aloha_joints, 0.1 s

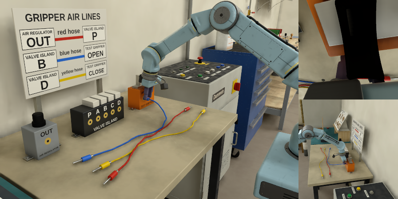R joints 11 53 16 74 -30 53 -8, 721 -29 66, 17 1 -98, 4 -100 0, 25. Torso joints 531. Base. Camera 83 876 436, 53 -78 -33, -82 -57 1
[0.194, 0.919, 0.273, 1.290, -0.528, 0.925, -0.148, 0.34, 0.531, 0.000, 0.000, 0.000]

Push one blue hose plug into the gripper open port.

[0.185, 0.860, 0.313, 1.365, -0.534, 0.898, -0.204, 0.34, 0.531, 0.000, 0.000, 0.000]
